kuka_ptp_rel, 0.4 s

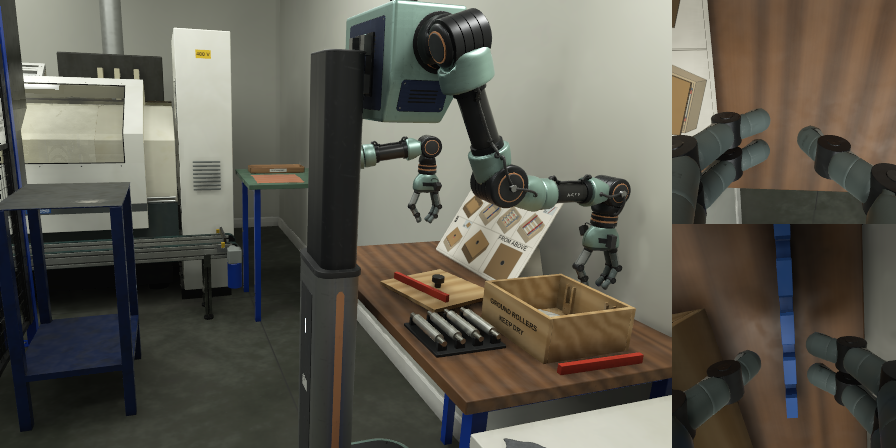R joints 20 -3 71 -3 -91 7, 523 -216 83, 0 0 -100, 99 -11 0, 30, tips 0 -24 145, 12 23 146, -12 23 146. L joints -22 21 123 20 -100 12, 301 300 137, 0 0 -100, -100 0 0, 18, tips 0 18 145, 12 -17 147, -12 -17 147. Torso joints 936. Base. Camera -477 -1197 525, 29 92 -24, 95 -30 3

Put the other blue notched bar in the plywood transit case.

R: PTP_REL {A1 2.00, A2 -0.35, A3 -10.47, A4 -0.32, A5 8.47, A6 0.66}
R: GRIP(29.6)
L: PTP_REL {A1 -0.06, A2 0.03, A3 0.06, A4 0.01, A5 0.02, A6 0.03}
L: GRIP(18.0)
